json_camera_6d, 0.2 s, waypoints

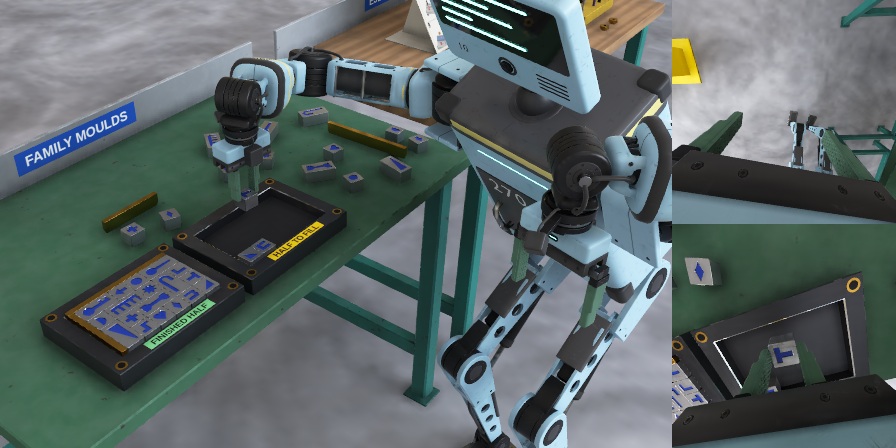R -185 -69 1662, 0 82 58, 69 -42 59, 35. L 296 95 1123, 0 82 57, -60 -46 66, 110. Base. Camera 997, 0 -82 -57
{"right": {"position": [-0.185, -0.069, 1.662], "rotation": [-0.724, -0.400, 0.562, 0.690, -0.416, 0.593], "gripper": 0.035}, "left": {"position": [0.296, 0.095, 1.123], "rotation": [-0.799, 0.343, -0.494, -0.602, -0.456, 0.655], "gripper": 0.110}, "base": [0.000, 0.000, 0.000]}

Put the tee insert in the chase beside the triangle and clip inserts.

{"right": {"position": [-0.189, -0.033, 1.613], "rotation": [-0.753, -0.381, 0.536, 0.657, -0.433, 0.617], "gripper": 0.000}, "left": {"position": [0.296, 0.095, 1.123], "rotation": [-0.799, 0.343, -0.494, -0.602, -0.457, 0.655], "gripper": 0.110}, "base": [0.000, 0.000, 0.000]}
